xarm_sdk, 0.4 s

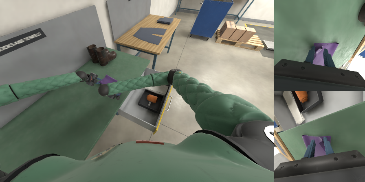R 633 86 225, 44 -37 -82, -63 53 -57, 28. L 796 278 225, 44 -37 -82, 63 -53 58, 28. Base. Head -8 54. Camera 137 -5 916, 58 -8 -81, -14 -99 0
right.set_servo_cartesian([633.0, 85.9, 225.0, -145.1, -0.1, -130.3])
right.set_gripper_position(220)
left.set_servo_cartesian([796.2, 277.9, 225.3, 144.9, 0.3, 49.8])
left.set_gripper_position(217)
base.move(0.0, 0.0, 0.0)
head.move(-8.0, 53.9)

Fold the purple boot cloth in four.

right.set_servo_cartesian([646.0, 116.2, 250.4, -150.0, -1.3, -121.1])
left.set_servo_cartesian([772.7, 305.4, 250.1, 149.4, 2.2, 58.9])
base.move(0.2, -0.2, -0.1)
